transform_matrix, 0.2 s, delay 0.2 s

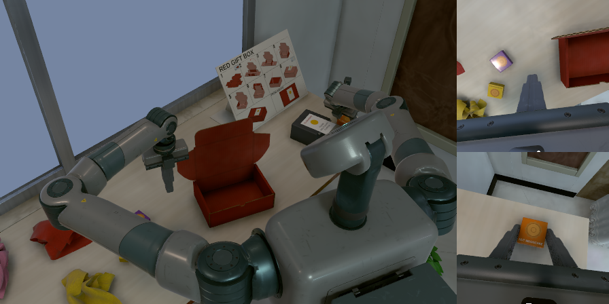R 824 -596 22, 26 -50 -83, -88 -47 0, 60. L 611 212 162, 0 0 -100, -1 -100 0, 0. Base. Camera -373 413 1233, 68 -28 -68, -38 -93 0
right matrix: 0.387 -0.885 0.260 0.824 -0.732 -0.466 -0.497 -0.596 0.560 0.002 -0.828 0.022; gripper: 0.060
left matrix: 1.000 -0.007 -0.002 0.611 -0.007 -1.000 0.004 0.212 -0.002 -0.004 -1.000 0.162; gripper: 0.000
base: 0.000 0.000 0.000

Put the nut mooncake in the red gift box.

right matrix: 0.393 -0.881 0.265 0.812 -0.729 -0.474 -0.494 -0.591 0.561 0.001 -0.828 0.101; gripper: 0.057
